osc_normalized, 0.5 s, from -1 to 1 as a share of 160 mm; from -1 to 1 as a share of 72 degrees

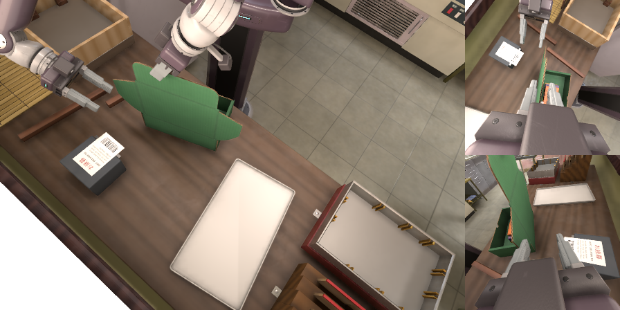R 555 -188 186, 1 88 -48, 100 0 1, 56. L 501 -31 313, 0 -52 -86, -100 0 0, 24. Base. Camera 874 198 795, -43 -2 -90, -32 94 13

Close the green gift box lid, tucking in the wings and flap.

[-0.014, 0.077, -0.003, 0.000, 0.000, 0.000, -0.19, 0.005, -0.125, -0.147, -0.001, -0.001, -0.008, 0.49, 0.000, 0.000, 0.000]
